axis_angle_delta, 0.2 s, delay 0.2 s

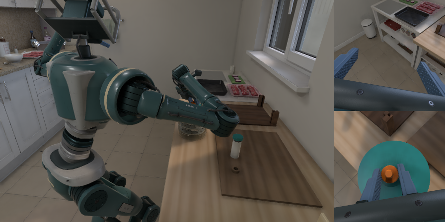R 476 -167 185, 58 2 -82, 3 -100 0, 30. L 337 386 443, 88 2 -47, -16 -93 -33, 110. Base. Camera -329 -717 590, 67 61 -43, 68 -74 1

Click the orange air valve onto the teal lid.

right position: 0.0 0.0 -1.2; rotation: -0.12 0.99 0.12 0.8; gripper: 0.0
left position: 0.1 0.0 0.0; rotation: 0.24 0.97 0.01 0.1
base: 0.0 0.0 0.0
